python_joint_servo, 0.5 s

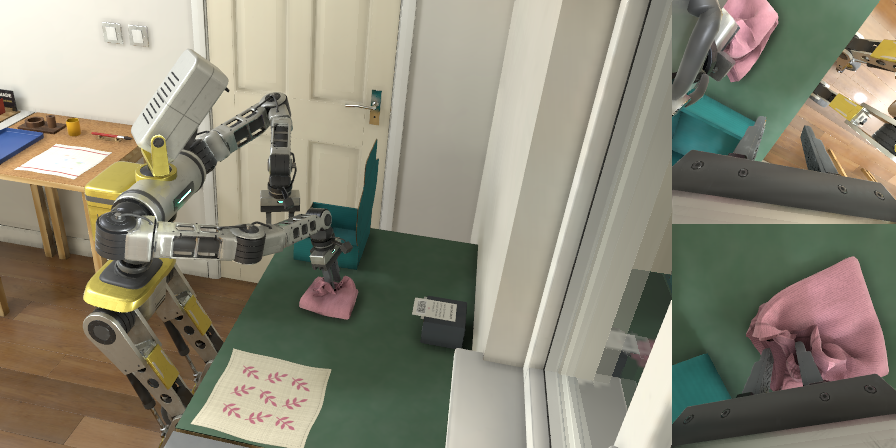R joints 79 -23 -99 46 -109 75 -95, 480 170 36, 26 0 -97, -20 -98 -5, 32. L joints 122 56 -117 135 102 -78 4, 307 194 167, 0 0 -100, -94 -34 0, 50. Torso joints 371. Base. Camera 783 -1314 1124, -17 84 -51, 97 23 5
right.servo_j([1.381, -0.395, -1.731, 0.810, -1.894, 1.305, -1.652])
right.gripper.move(0.032)
left.servo_j([2.125, 0.978, -2.049, 2.359, 1.780, -1.358, 0.064])
left.gripper.move(0.050)
torso.move(0.371)
base.move(0.000, 0.000, 0.000)

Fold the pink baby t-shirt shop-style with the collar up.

right.servo_j([1.400, -0.398, -1.720, 0.820, -1.885, 1.321, -1.646])
